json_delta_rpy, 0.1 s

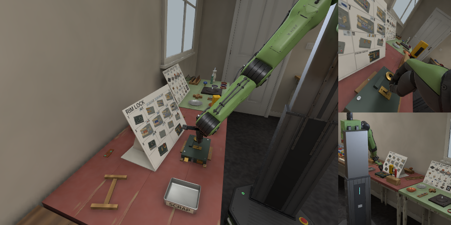R 269 -471 78, -15 -7 -99, -94 -29 16, 0, tips 15 41 124, 23 53 125, 6 51 126, -10 43 55. Base. Camera 898 -285 550, -77 -45 -45, -52 86 3

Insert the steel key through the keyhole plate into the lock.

{"arm": {"position": {"x": -0.6, "y": -0.6, "z": 0.1}, "rotation": {"roll": -0.3, "pitch": 0.4, "yaw": -1.4}}}
